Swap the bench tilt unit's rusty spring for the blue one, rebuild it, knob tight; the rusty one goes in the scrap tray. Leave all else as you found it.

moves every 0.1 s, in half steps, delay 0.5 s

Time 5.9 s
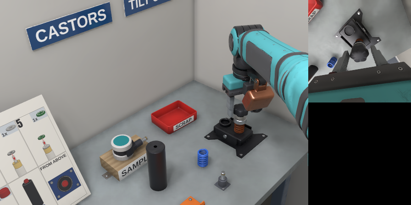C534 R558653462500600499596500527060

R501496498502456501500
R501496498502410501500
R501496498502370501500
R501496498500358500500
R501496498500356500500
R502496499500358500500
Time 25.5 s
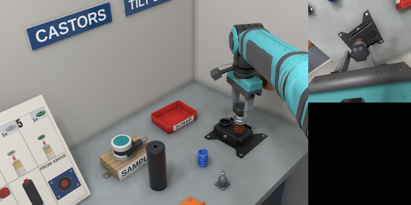C534 R558652462500600500473500596054

R500498497500620500500
R500498497500578500500
R499498497500516500486
R501496498500448500500
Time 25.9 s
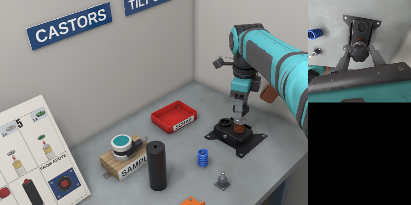C534 R558652462500600500560500580054

R501496498500396500500
R501496498500366500500
R501496498500358500493
R500496497500358500504
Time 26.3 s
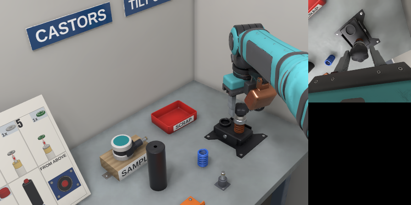C534 R558652462500600500596500529051

R500496497500358500500
R501496497500358500500
R502496498500358500500
R500496496500358500500
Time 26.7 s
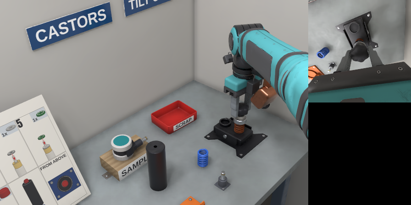C534 R558652462500600500567500575045

R501496496500358500500
R502496496500358500500
R501496496500358500500
R500496497500358500500
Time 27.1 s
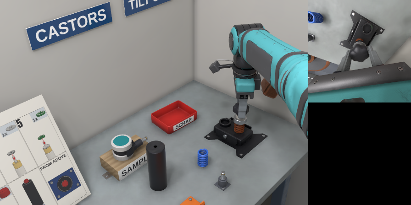C534 R558652462500600500501500600045

R501496497500358500500
R501496497500358500500
R501496496500358500500
R500496496500358500500
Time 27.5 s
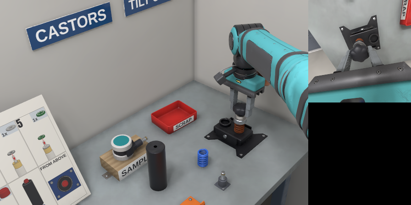C534 R558652462500600500428500570045

R501496496500358500500
R502496496500358500500
R501496496500358500500
R502496496500358500500
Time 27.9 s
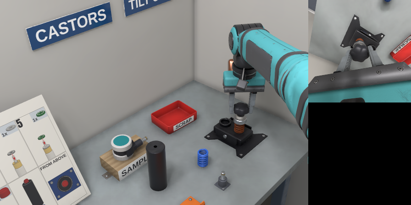C534 R558652462500600500400500496045

R501496497500358500500
R501494497500358500500
R502492498500358500500
R502492496500358500500
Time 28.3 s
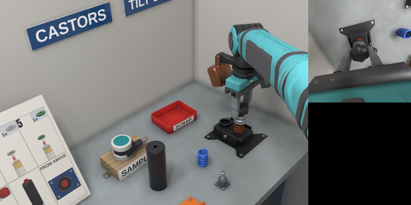C534 R558652462500600500435500424045

R501492496500358500500
R501492498500358500500
R500492497500360500500
R499492498500394500500
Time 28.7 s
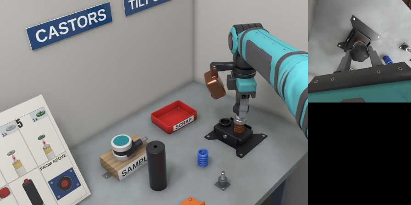C534 R558652462500600500520500402045

R499494498500438500500
R499496498
hold
hold
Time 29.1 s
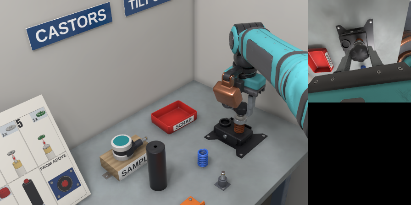C534 R558651462500600500579500439045

hold
R499488496
R497480496500506500500
R484474493500528500500
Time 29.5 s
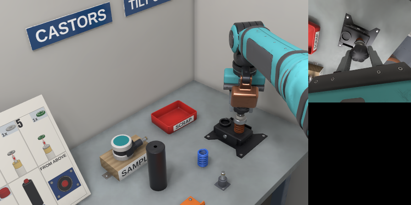C534 R558650462500600500598500482045

R469476487500556500500
R451480482500588500500
R441484479500610500500
R434488478500622500500
R433492476501628502500
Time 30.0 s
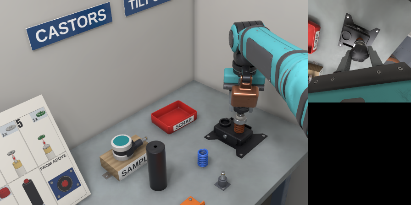C534 R558649462500600500598500482045

R431498476501628501500
R429502475502630501500
R430514475500628500500
R429532477500630500500
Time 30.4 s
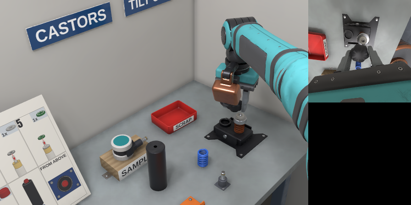C534 R550646460500600500577500436045

R435558477500622500500
R445592479500606502500
R459618484501578502500
R475620490501546502500
